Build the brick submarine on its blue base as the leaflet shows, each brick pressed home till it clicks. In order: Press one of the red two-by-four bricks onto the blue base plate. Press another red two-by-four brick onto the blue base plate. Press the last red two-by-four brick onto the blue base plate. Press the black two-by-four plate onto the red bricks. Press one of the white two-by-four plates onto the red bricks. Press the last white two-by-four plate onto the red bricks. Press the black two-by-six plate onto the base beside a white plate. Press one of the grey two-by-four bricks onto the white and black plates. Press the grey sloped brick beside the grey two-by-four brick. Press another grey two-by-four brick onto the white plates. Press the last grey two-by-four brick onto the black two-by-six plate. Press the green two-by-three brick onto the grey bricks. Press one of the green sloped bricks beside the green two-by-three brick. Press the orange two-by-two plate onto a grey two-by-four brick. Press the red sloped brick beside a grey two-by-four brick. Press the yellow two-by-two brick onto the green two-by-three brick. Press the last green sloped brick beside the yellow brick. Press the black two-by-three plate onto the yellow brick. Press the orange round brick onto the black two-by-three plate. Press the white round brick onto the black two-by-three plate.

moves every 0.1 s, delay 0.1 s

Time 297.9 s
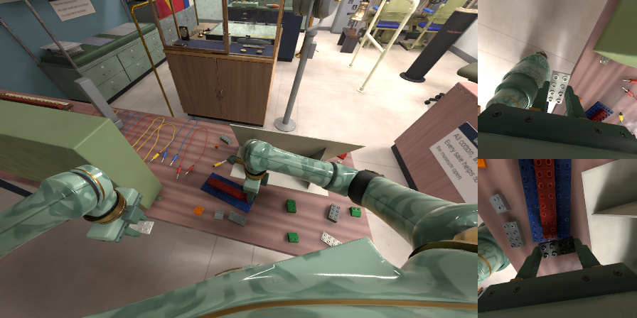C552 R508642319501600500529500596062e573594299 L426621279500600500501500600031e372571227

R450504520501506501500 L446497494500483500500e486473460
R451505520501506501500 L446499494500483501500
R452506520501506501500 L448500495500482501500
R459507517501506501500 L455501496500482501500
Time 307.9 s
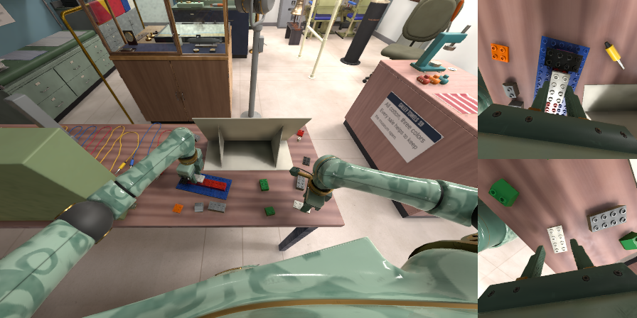C552 R563648308500600500539500592049e623576272 L456646335500600500524500597031e420589272

L499503500500500500500
L499503500
L500503500
hold
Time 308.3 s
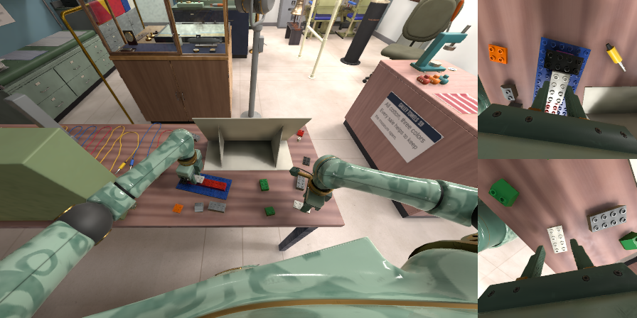C552 R563648308500600500539500592049e623576272 L455647335500600500523500597031e420590271

L499501500
L499502500
L500503499
L500505499
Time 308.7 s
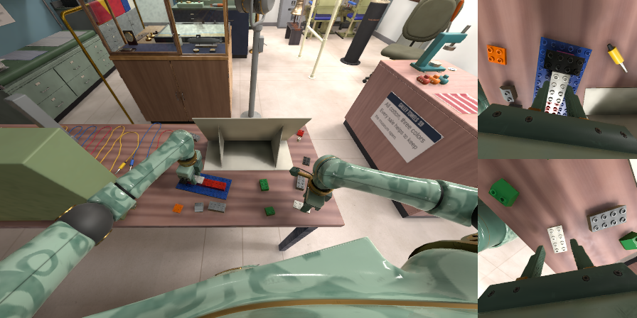C552 R563648308500600500539500592049e623576273 L455648335501600500523500597031e420590271

R500501500 L500509499
R500507500 L500512499
R500514501500499500500 L500514499
R500516501 L500513499
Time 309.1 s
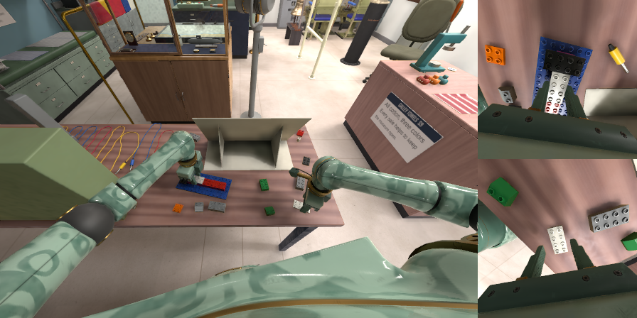C552 R563650309500600500539500592049e623577273 L455649336500600500523499597031e421591272

R500515501 L500512499
R500512502 L500508499
R500508502 L500503499
hold
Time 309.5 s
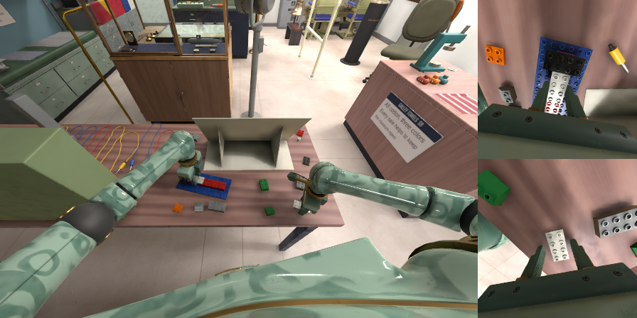C552 R563656308500600500538500592049e621580271 L455649335500600500523500597031e421590271

R500500500 L500502499
R500500500500500500460
R500500500500500500460
R500499500500500500462
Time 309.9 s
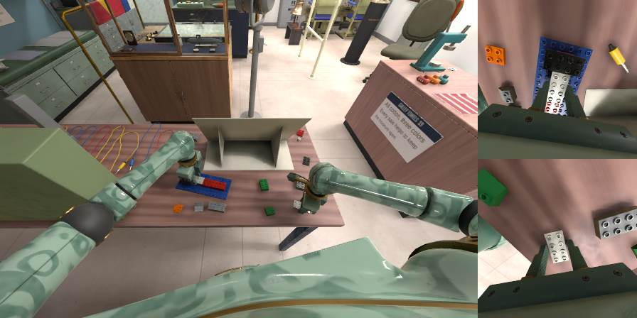C552 R563657308500600500538500592031e621580271 L455649335500600500523500597031e421590271

hold
hold
hold
L500500500
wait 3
L500500500500500500514
hold
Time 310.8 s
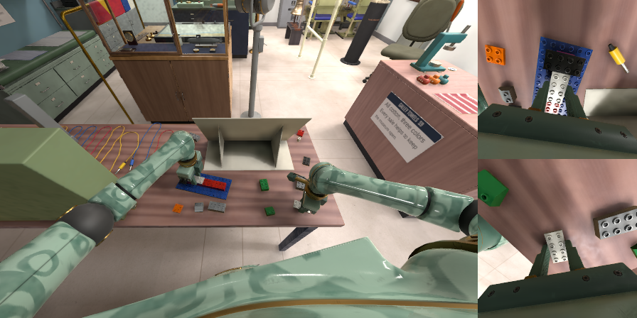C552 R563656308500600500538500592031e621580271 L455649335500600500523500597031e421590271

hold
hold
R500500499 L500497499
L500492499
R500498499 L501486496500501500500
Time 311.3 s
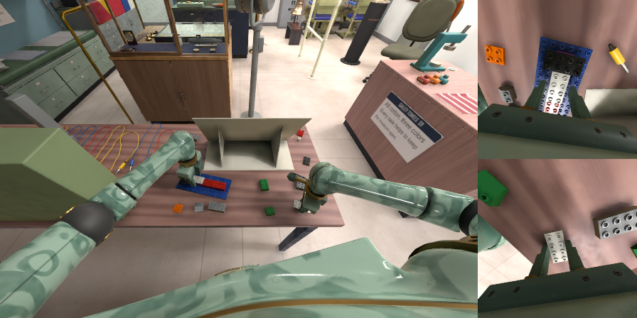C552 R563656308500600500538501592031e621580271 L455648335500600500523500597045e420590271

R500494500 L504480487500504500500
R496489501 L508477476500506500500
R488484503500499500500 L511479463500507500500
R477482506501498499500 L514483453499507500500
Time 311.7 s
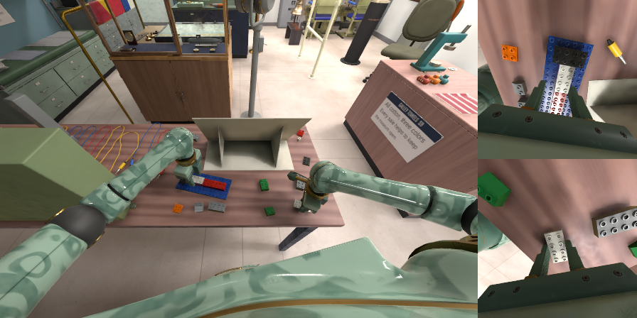C552 R562653309500600500538500592031e621580273 L458640328500600501529499596045e413591268

R464483508500498499500 L515488449499507500500
R455485511500498500500 L515492448499507500500
R451488513500498500500 L516495448498507500500
R450491513500498500500 L516497447498507500500e493505489
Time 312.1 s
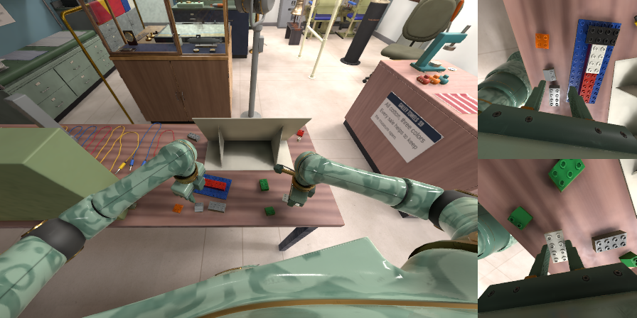C552 R546646313500600500535500594031e608588283 L464635306500600502539499592045e407592262

R449493513500497501500 L516500447499507500500e496508488
R449494513 L515503450499506500500e498507490
R449495513501498500500 L513505458499507500500e501507491
R448496513501498500500 L510506468499507500500e503507492
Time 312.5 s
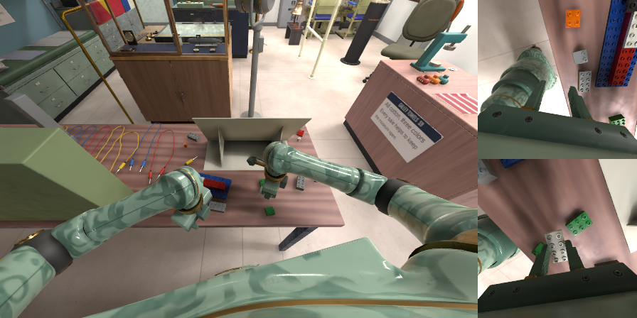C552 R523644318500600500532500595031e587594294 L471635285500600501548499588045e405595257

R448497513500498500500 L507506479499505500500e503507494
R449498512500498500500 L504505488499503500500
R449499512501498501500
R449500513501498501500
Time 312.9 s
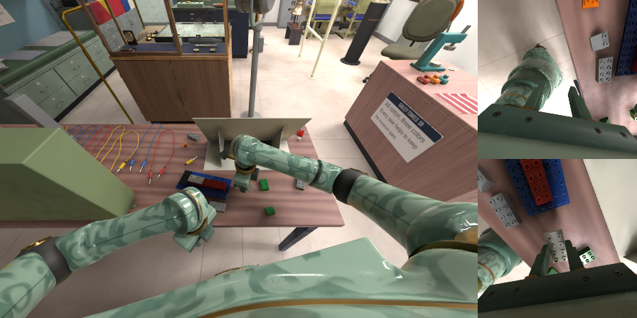C552 R503643323501600500529500596031e570595299 L474637278500600500554500584045e406597255

R449502513500498501500
R452503512500498501500
R460505510501498501500
R470506507501498501500
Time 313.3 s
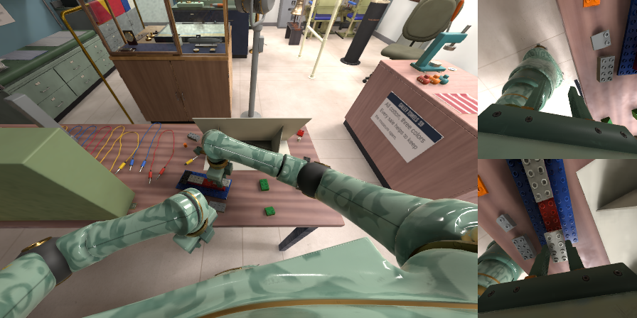C552 R481643329501600499526501596031e548592302 L474637277500600500554500584045e406597255

R481505505501498501500
R490505503
R497505502
R500504500
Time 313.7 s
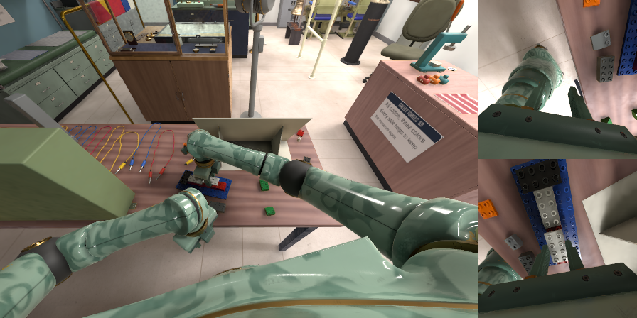C552 R472646331501600500524500597031e537589301 L474637277500600500554500584045e406597255

hold
hold
R500500500
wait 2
R500502500500499500500
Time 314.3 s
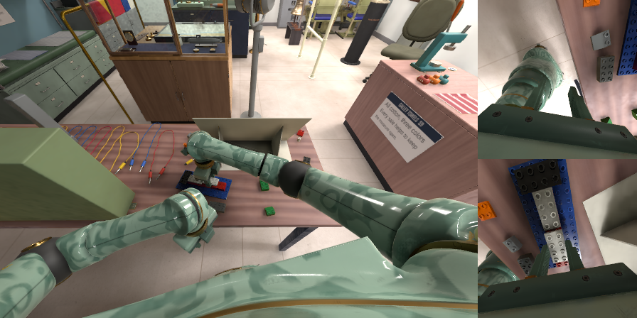C552 R472647331500600500524500597031e537589300 L474637277500600500554500584045e406597255

R500505500
R499505499
R498503499
R499502500
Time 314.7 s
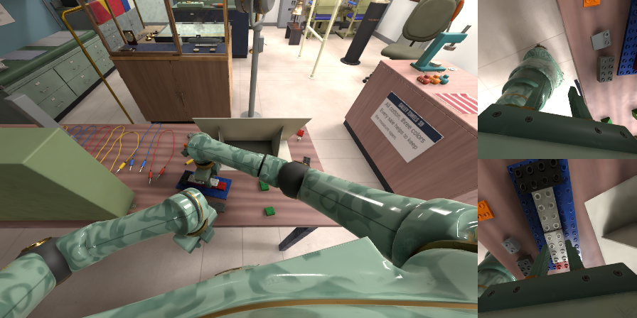C552 R471649331500600500523500597031e536589300 L474637277500600500554500584045e406597255

hold
R500501500
R500503500
R500505500
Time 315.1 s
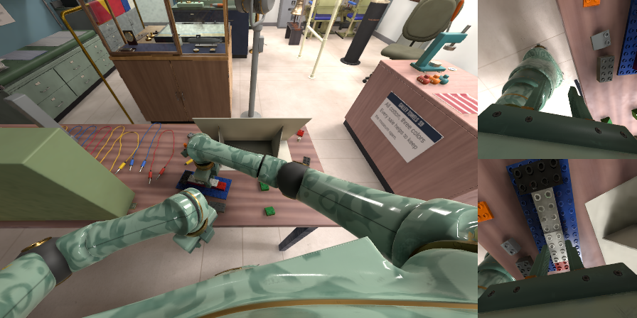C552 R471649331500600500523500597031e536590300 L474637277500600500554500584045e406597255

R501508500
R501512500
R501514500499500500500
R501513500
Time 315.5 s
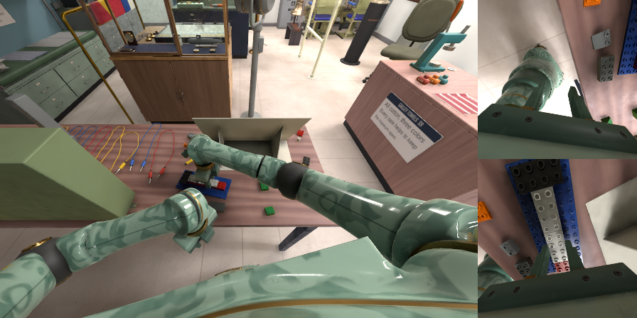C552 R471650332500600500523500597031e535590300 L474637278500600500554500584045e406597256

R501512500
R501508500
R501503500
R501502500
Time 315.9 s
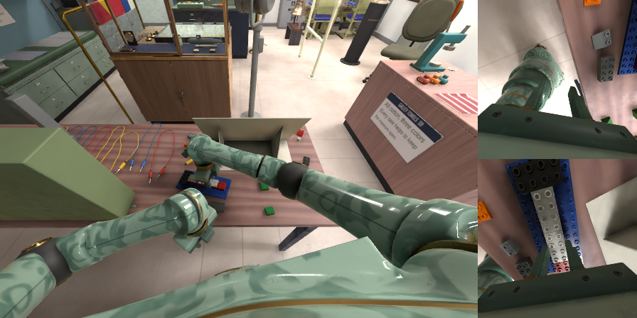C552 R471650332500600500523500597031e535590300 L474637277500600500554500584045e406597256

hold
hold
R500500500500500500500
hold
hold
